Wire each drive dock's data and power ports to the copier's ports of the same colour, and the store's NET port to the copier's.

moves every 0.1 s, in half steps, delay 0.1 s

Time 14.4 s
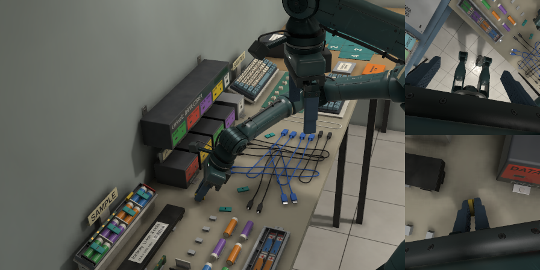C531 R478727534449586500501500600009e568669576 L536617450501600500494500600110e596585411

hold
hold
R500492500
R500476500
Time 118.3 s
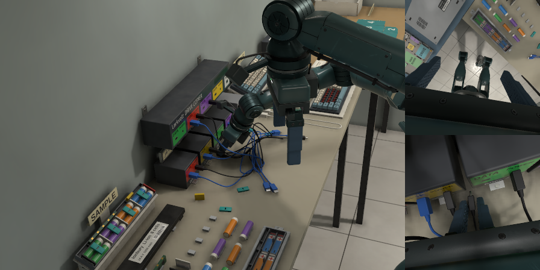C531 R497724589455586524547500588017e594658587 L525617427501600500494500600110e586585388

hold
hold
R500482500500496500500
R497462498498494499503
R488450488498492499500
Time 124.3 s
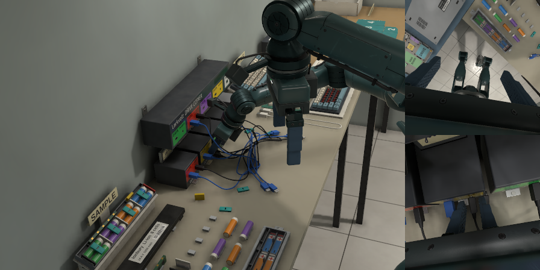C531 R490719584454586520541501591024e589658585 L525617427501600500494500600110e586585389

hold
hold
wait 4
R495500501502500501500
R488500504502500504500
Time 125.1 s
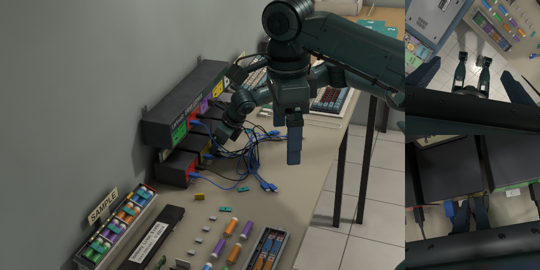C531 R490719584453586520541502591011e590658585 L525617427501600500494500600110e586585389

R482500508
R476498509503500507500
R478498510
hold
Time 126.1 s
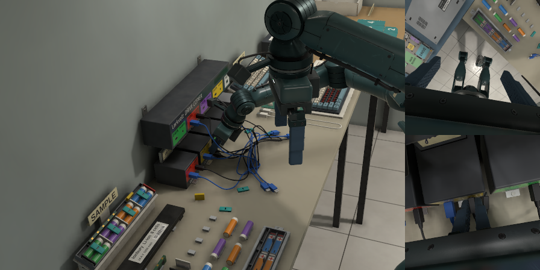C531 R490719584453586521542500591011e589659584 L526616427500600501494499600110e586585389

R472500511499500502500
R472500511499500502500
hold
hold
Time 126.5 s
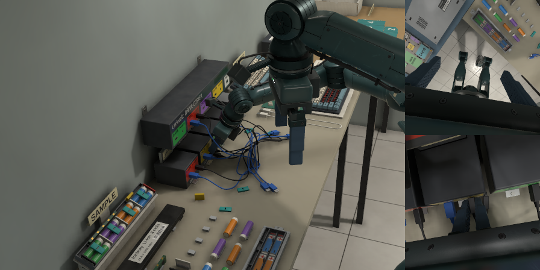C531 R490719584456588520542500591011e587659584 L526616427500600501494499600110e586585389

R482500508
R488500504502500508500
R495500501
R498500499
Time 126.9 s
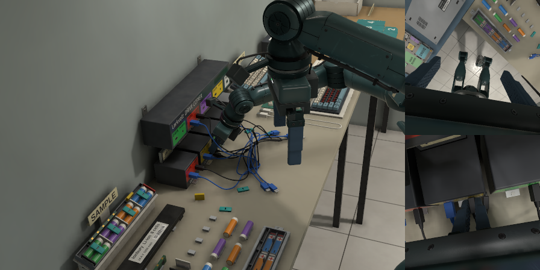C531 R490719584455587520542500591011e588659584 L525617427500600500494500600110e586585389

R499500497
hold
hold
R501498498
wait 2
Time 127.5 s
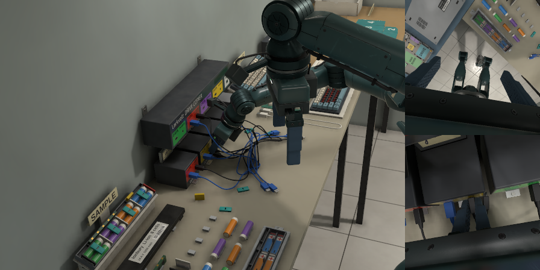C531 R490719584454586520542501591011e589659585 L525617427501600500494500600110e586585389

hold
R502498497500500500510
R502498497500500500509
hold
hold
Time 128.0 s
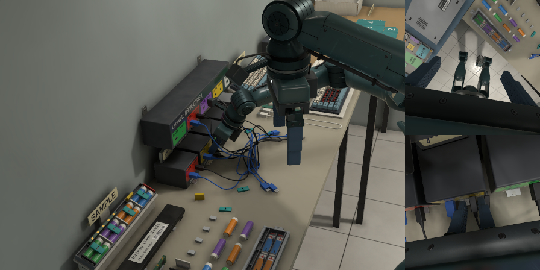C531 R490719583453586520541501591020e589659585 L525617427501600500494500600110e586585389

R502494501
R503484499
R503476499
R503476499e507486504
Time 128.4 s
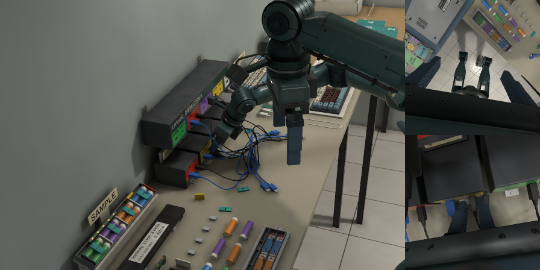C531 R491717583453586520541501591020e590658585 L525617427501600500494500600110e586585389

R506482506495500501500
R511492516488500504500
R516502524479500508500
R519508530472500511500
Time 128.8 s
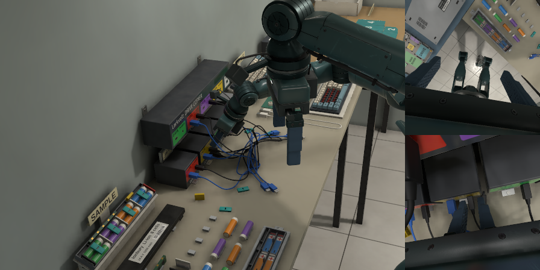C531 R492714585451586515541507591020e592656586 L525617427501600500494500600110e586585388

R518510529474500512500
R511512521480500509500
R506508510487500506500
R501504505
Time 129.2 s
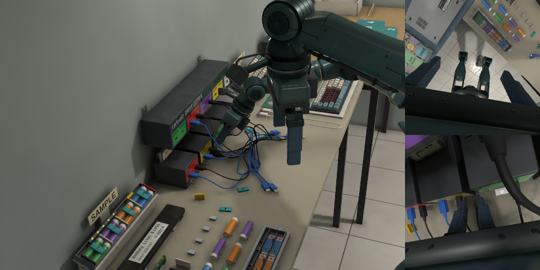C531 R495716590445583501540525588020e600655589 L525617427501600500494500600110e586585388

hold
hold
R497516498
R493530496
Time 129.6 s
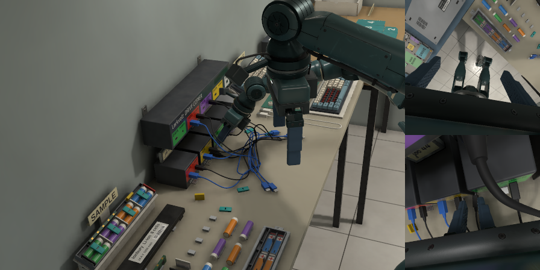C531 R495716591444583500540527588020e600655589 L525617427501600500494500600110e586585388

R491538495
R492536498
R494532494
R495526497500500500495
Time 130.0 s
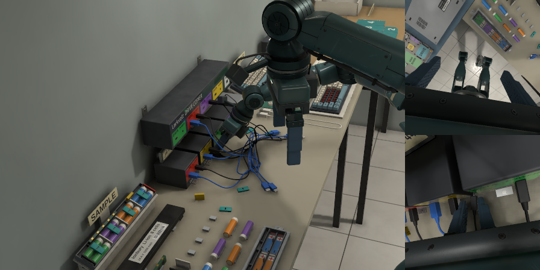C531 R494724590444583500540527588020e598658588 L525617427501600500494500600110e586585388

R498516499507500497500
R499510502516500493500
R501506505523500488500
R503506507527500486500
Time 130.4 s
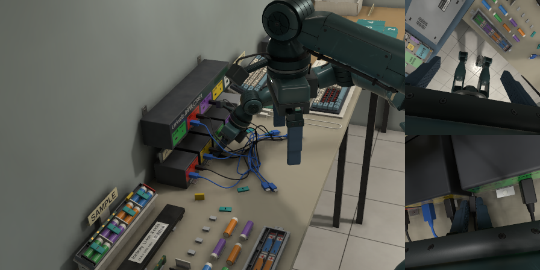C531 R493727590447585506541519589015e595659587 L525617427501600500494500600110e586585388

R503506507525500489500
R501504505518500492500
hold
hold
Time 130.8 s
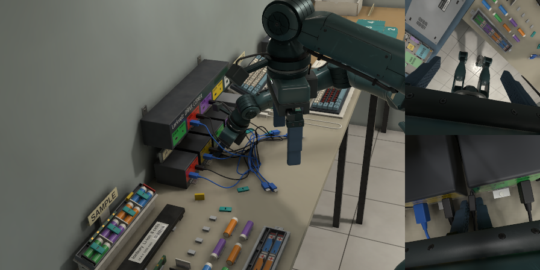C531 R494727591454586520542501591015e592659586 L525617427501600500494500600110e586585388

hold
R500502500500500500493
R500502500500500500493
R500502500500500500493
R500502500500500500494
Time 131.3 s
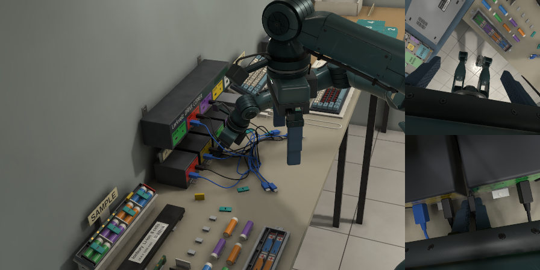C531 R494727591454586520542501591011e592659586 L525617427501600500494500600110e586585388

R500502500500500500494
R500502500500500500495
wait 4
R512488496
R523470493
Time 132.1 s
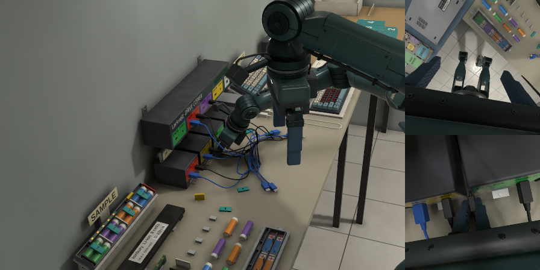C531 R494727591454586521542501591011e592659586 L525617427501600500494500600110e586585388

R525440494
R522420494
R519406495
R520398498
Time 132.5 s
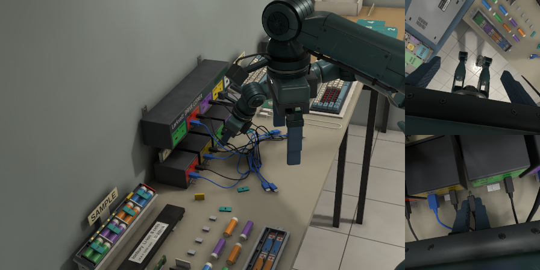C531 R499714589454586520542501591011e598655588 L525617427501600500494500600110e586585388

R521398501
R522400506
R522408525
R522420548
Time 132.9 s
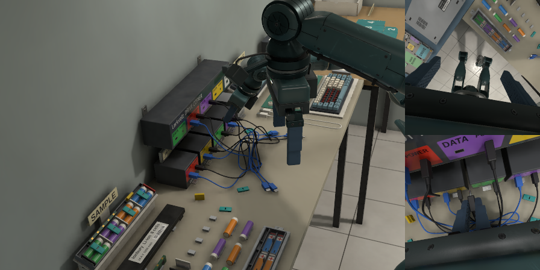C531 R504693590454586520542501591011e603651590 L525617427501600500494500600110e586585389

R521440573
R518462590
R513486599
R511500602
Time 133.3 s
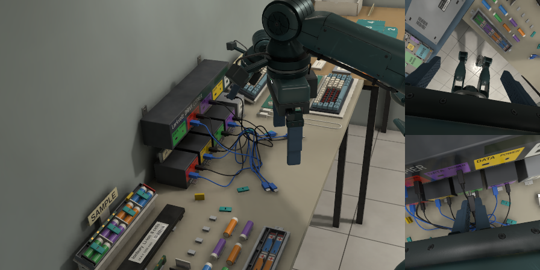C531 R508682606454586520542501591011e608649591 L525617427501600500494500600110e586585388

R509514591502500501500
R503524574
R493528547
R487526525
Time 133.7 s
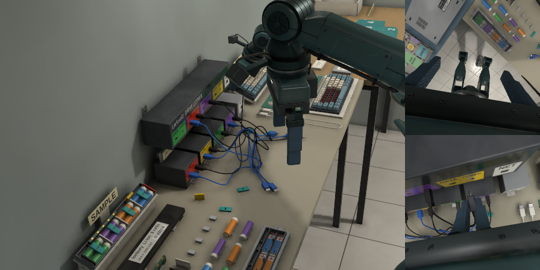C531 R510685623453586520541501591011e608649591 L525617427501600500494500600110e586585388

R489514510
R496506502
R500500500
hold
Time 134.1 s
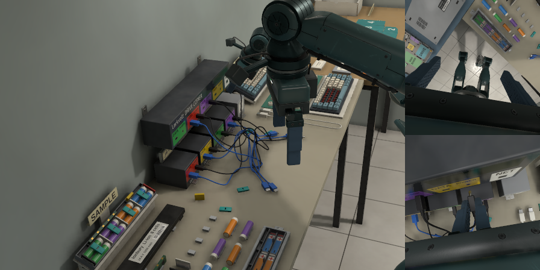C531 R508688625453586520542501591011e605650591 L525617427501600500494500600110e586585388

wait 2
R492498502
R485496505
R482498508
R483498509501500503500
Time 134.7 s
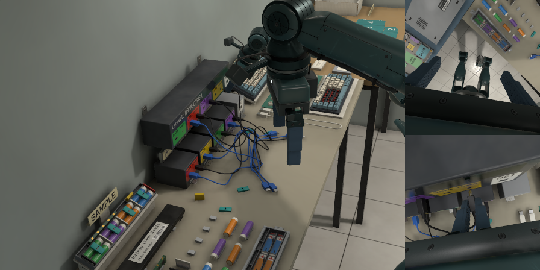C531 R506687626453586520541501591011e603650590 L525617427501600500494500600110e586585388

R483498509
R484498507502500504500
R487498506
hold
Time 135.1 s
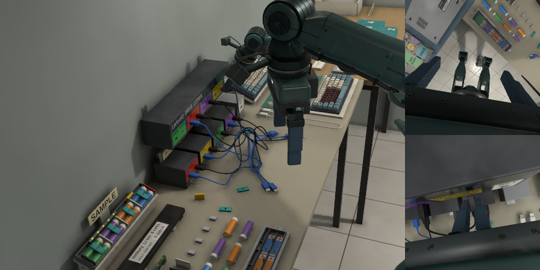C531 R504688627453586520541501591011e600651589 L526617427500600500494500600110e586585388

hold
hold
R488498504501502505500
R484498507
R482496508503500507500
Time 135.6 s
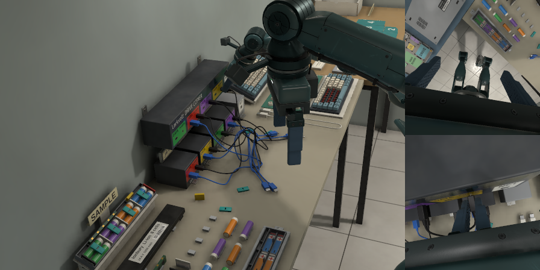C531 R504688627453586521542501591011e599651589 L525617427501600500494500600110e586585389

R480496509
hold
hold
hold
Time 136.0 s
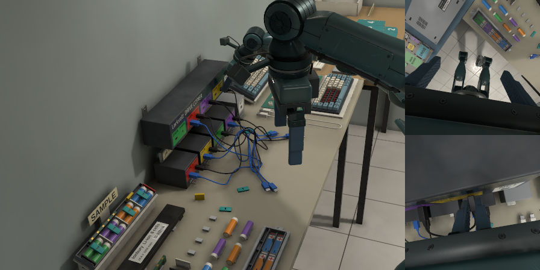C531 R503688627453586520542501591011e598651589 L526617427500600501494499600110e586585388

R492498505501500505500
R502498501501500503500
R503498499502500501500
hold
hold
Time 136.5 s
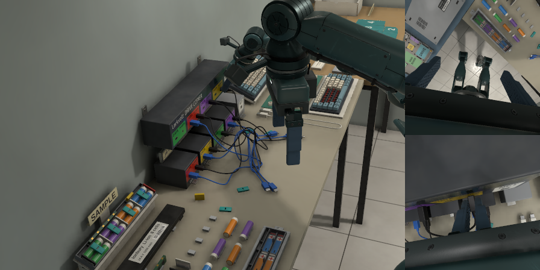C531 R503688627453586521542501591011e599651589 L525617427501600500494500600110e586585389

hold
R503498499500500500510
R503498499500500500509
hold
hold
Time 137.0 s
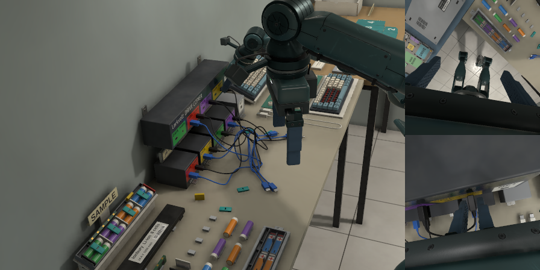C531 R504687627453586521542501591020e599651589 L525617427501600500494500600110e586585388

R500494500
R501482498
R504474498
R504476498
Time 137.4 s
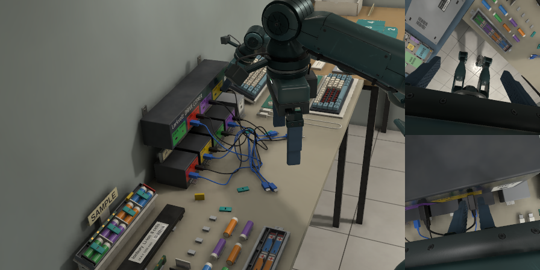C531 R504686627453586521542501591020e599651589 L525617427501600500494500600110e586585388

R505482487500494500500
R508490467500484500500
R516496442500470500500
R524500421500454500500
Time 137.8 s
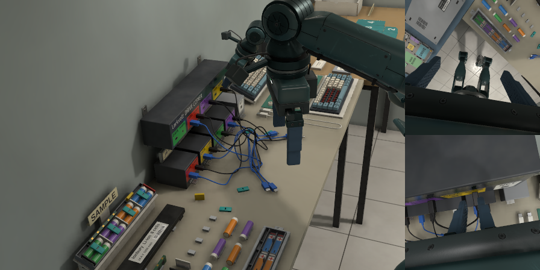C531 R505682624452586518537501593020e602650590 L525617427501600500494500600110e586585388

R527510411500442500500
R526522413500436500500
R525530419498434499500
R522532427498434499500
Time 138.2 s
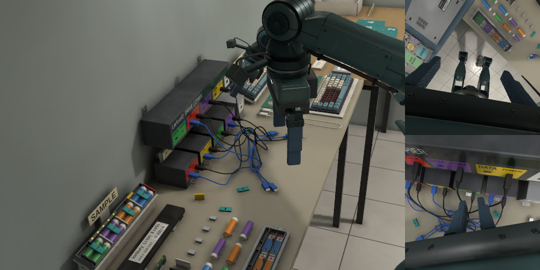C531 R510684607448586500500500600020e612648592 L525617427501600500494500600110e586585388

R522532432500436500500
R521532433500436500500
R522532436500436500500
R522532436500434500500
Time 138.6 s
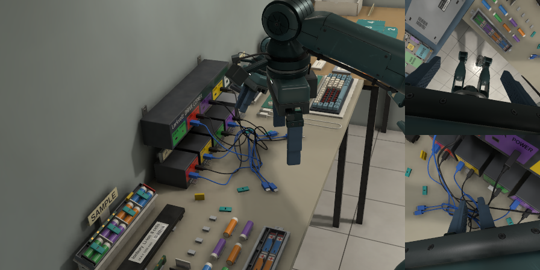C531 R514690592454586477455499589020e614648592 L525617427501600500494500600110e586585388

R522530439500436500500
R522530439500436500500
R524530440501436498500
R525532438501434498500
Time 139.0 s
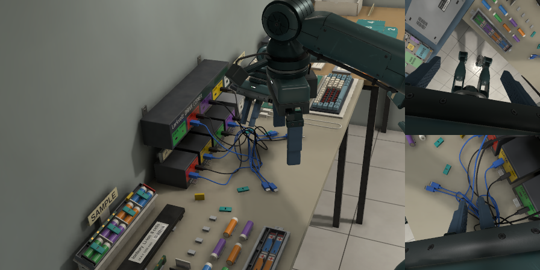C531 R519697579469586459419499559020e611649592 L525617427501600500494500600110e586585388

R526532436500434500500
R526534434500434500500
R527534432500436500500e466512491
R529538429500436500500e462508489
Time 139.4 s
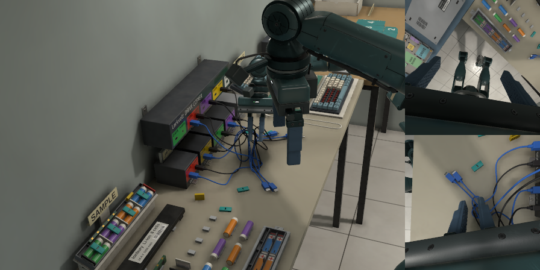C531 R524704565491586450401499515020e604653590 L525617427501600500494500600110e586585388

R531538425500440500500e463514487
R530542422500444500500
R527542432500456500500
R519536453500474500500
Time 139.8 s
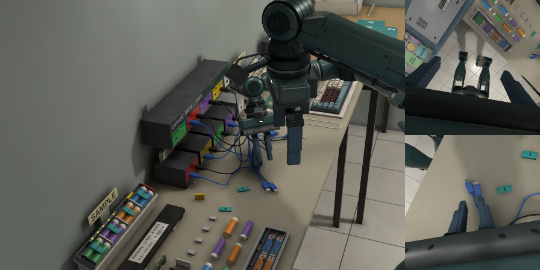C531 R530712549513586452404499471020e597656588 L525617427501600500494500600110e586585388

R510524476500490500500
R502510492
R501502498500500500500
R500500500
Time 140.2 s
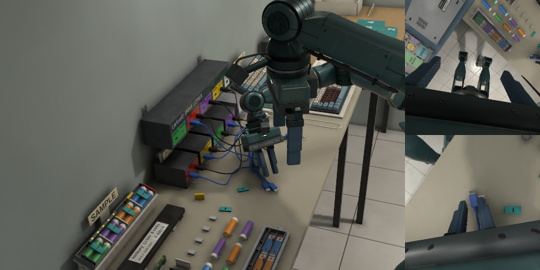C531 R532717543519587454409499460020e594658587 L525617427501600500494500600110e586585388

hold
R493504503500504500508
R483508509500508500500
R474514512500512500500
R467518516500516500500
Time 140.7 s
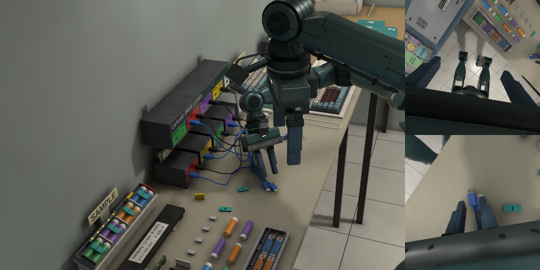C531 R531718544518587453408499462028e594659587 L525617427501600500494500600110e586585388

R469518517500516500500
R473514514502514501500
R482514508502508501500
R491520504
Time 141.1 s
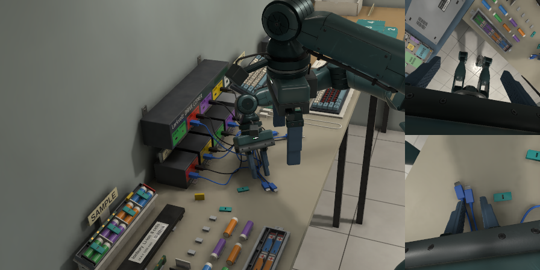C531 R525722547513587452404499472028e591660585 L525617427501600500494500600110e586585388

R499524502
R502522501
R504516500
R513508501
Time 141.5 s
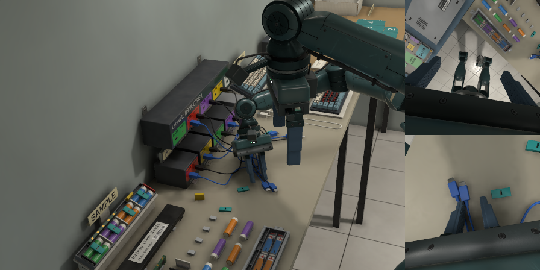C531 R524726547512587452404499473028e590662584 L525617427501600500494500600110e586585388

R522502499
R525502489
R518502485498500499492
R505502487
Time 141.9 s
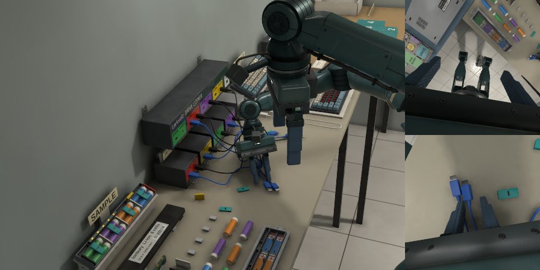C531 R527727547512587452404499473028e593661586 L525617427501600500494500600110e586585388

R498502487
R499504483
R501504482
hold
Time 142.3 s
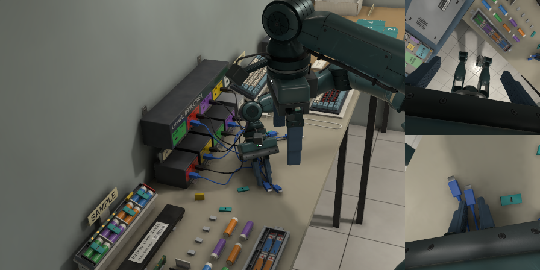C531 R528727544513587451404499473020e593661586 L525617427501600500494500600110e586585388

hold
hold
R501504498500500500480
hold
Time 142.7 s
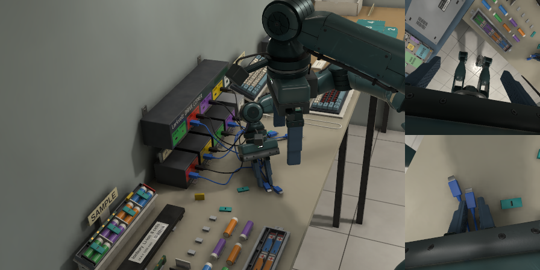C531 R528727543513587452404499473020e593662586 L525617427501600500494500600110e586585388

R499504497
hold
hold
hold
R498484499499502502500
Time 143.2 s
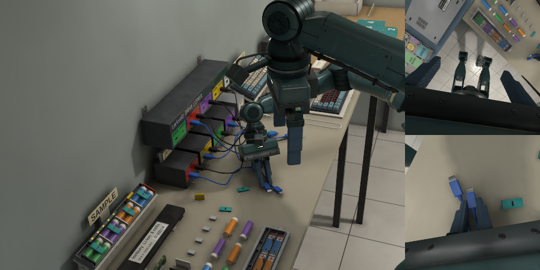C531 R529727543513587452404499473015e593662586 L525617427501600500494500600110e586585388

R498462499499508502500
R497438501499526502500
R497426501500544500500
R496430507500556500500
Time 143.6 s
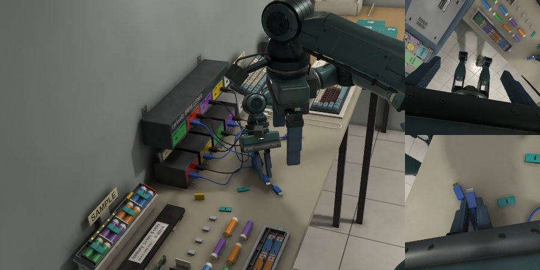C531 R528718543506587450401498486015e596659587 L525617427501600500494500600110e586585388

R495442516498560499500
R494456529497562501500
R495470539497564501500
R498482546497564501500
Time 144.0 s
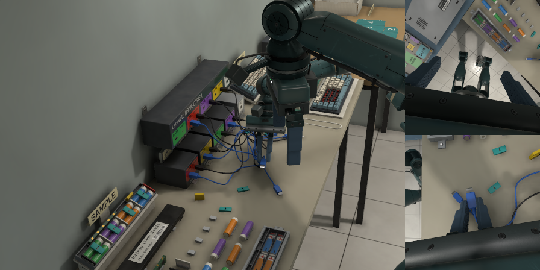C531 R527707547484586452404498529015e608652591 L525617427501600500494500600110e586585388

R499488548498562499500
R499490548498562499500
R496492549500562500500
R498492550500562500500e543486502
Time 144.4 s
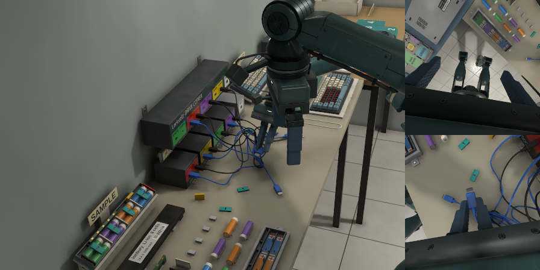C531 R527704557464585462427499569015e619646593 L525617427501600500494500600110e586585388

R498490550499562502500
R499490553499564502500
R500492551500562500500
R494492552500562500500
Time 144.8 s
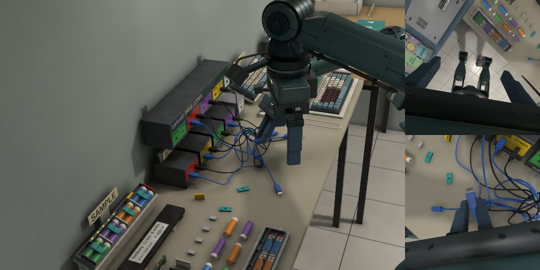C531 R527702568450585482465499594015e627643592 L525617427501600500494500600110e586585388

R489494554500564500500
R478498552498564499500
R465500551499562502500
R448504555499560502500
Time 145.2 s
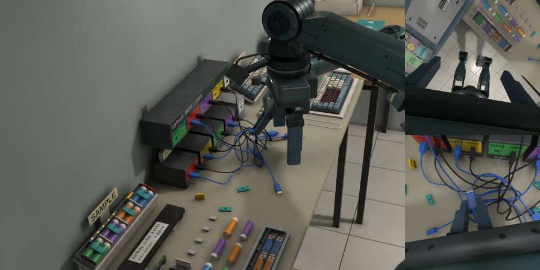C531 R524701579447585505509500600015e627642592 L525617427501600500494500600110e586585389

R436510557499556502500
R428526555500538500500
R425542548
R442558535502504501500
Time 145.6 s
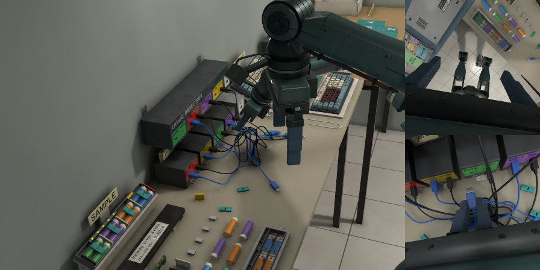C531 R510705591451585521541501591015e613649592 L525617427501600500494500600110e586585388

R462566521
R480558509
R493542503
R500522500
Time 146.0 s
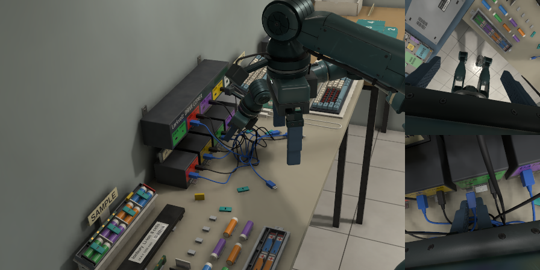C531 R503717595451584522542501591015e604655590 L525617427501600500494500600110e586585388

hold
R500502500
hold
R499500502498500499500
R492500505499500497500
